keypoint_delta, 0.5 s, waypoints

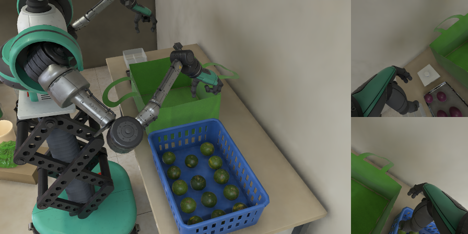R 109 740 982, -3 100 9, 95 0 31, 70, tips 15 4 124, 24 90 126, 6 90 125, -10 40 66, -22 39 60. L -152 722 1476, -1 100 -1, -96 -1 -29, 57, tips 15 -11 124, 24 -82 126, 6 -83 125, -10 -41 66, -21 -40 59. Base. Camera 990, 0 66 75, 100 0 0

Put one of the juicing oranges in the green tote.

R468499397509500479501502474t500500500i500500500m500500500r500500500l500500500 L500500500495500499504500501t500500500m500500500r500500500l500500500 B500500500
